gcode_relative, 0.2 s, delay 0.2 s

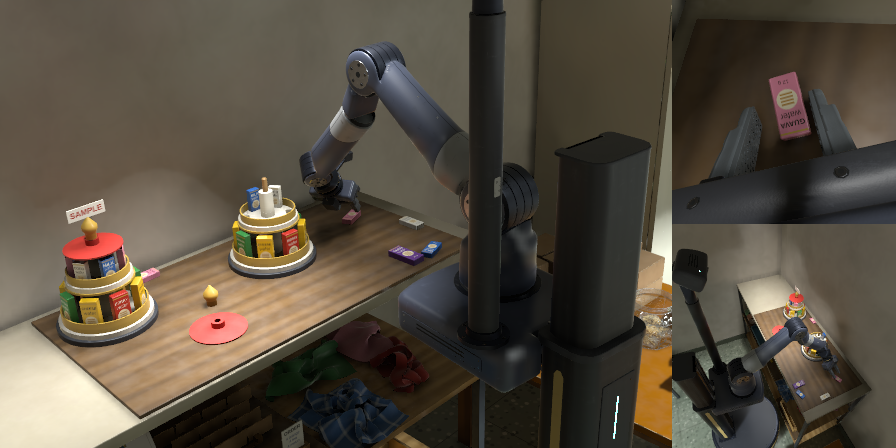R 657 -70 56, 35 -60 -72, -86 -51 0, 42. Base. Camera -922 1008 890, 76 -50 -42, -57 -82 -6

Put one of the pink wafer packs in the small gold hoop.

G91 G1 X-1.2 Y-0.1 Z-3.8
